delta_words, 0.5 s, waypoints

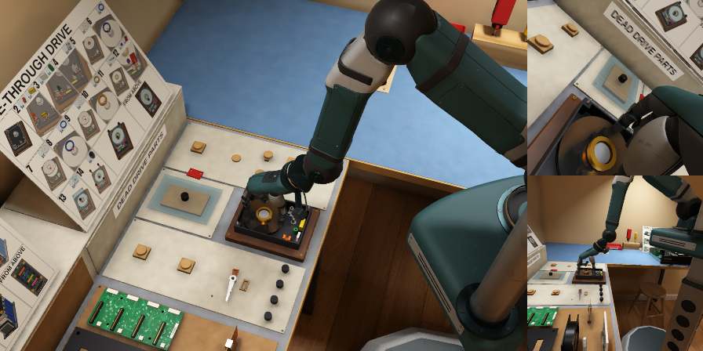R 0 1098 768, -2 100 1, -90 -2 43, 43, tips 14 7 125, 15 87 127, 6 43 73. Base. Camera 1145, 0 79 62, 100 0 0

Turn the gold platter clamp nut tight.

R right 2 up 7 near 1 tipaway 1 ccw 5 tipright 5 close 2t501503499i500501500m500500497 B500500500
